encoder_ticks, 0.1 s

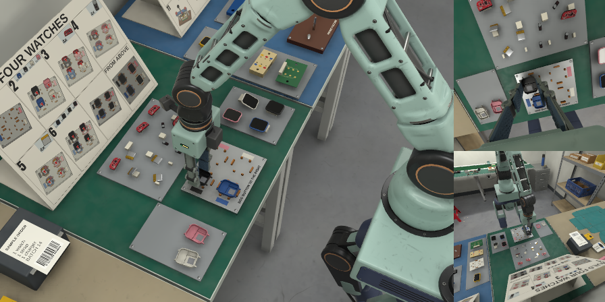R joints 2 35 9 114 -10 32 15, 474 47 58, 0 0 -100, -1 -100 0, 35. Torso joints 367. Base. Camera 114 636 1114, 26 -51 -82, -90 -44 0
2066,2447,2152,3342,1938,2410,2216,35,367,0,0,2048

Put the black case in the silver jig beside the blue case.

2071,2456,2144,3345,1931,2396,2209,31,367,0,0,2048
